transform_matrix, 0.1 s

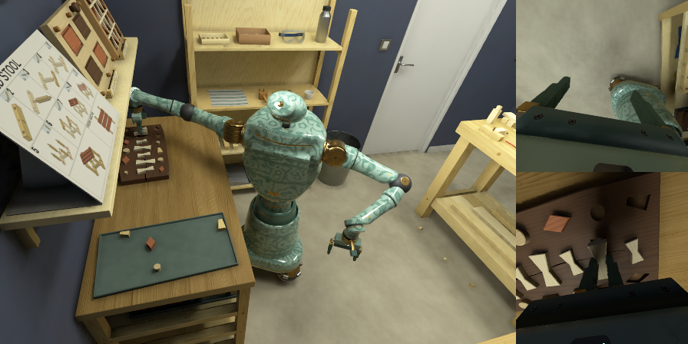R 55 -807 932, 0 1 -100, -86 -50 0, 17. L 348 383 701, 0 0 -100, 0 -100 0, 110. Base. Camera 1269 128 1869, -75 -15 -64, -26 96 8
right matrix: 0.504 -0.863 0.000 0.055 -0.863 -0.504 0.005 -0.807 -0.004 -0.003 -1.000 0.932; gripper: 0.017
left matrix: 1.000 0.001 -0.001 0.348 0.001 -1.000 0.000 0.383 -0.001 0.000 -1.000 0.701; gripper: 0.110
base: 0.000 0.000 0.000

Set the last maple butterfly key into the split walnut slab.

right matrix: 0.497 -0.868 0.002 0.056 -0.868 -0.497 -0.007 -0.806 0.007 0.001 -1.000 0.924; gripper: 0.000
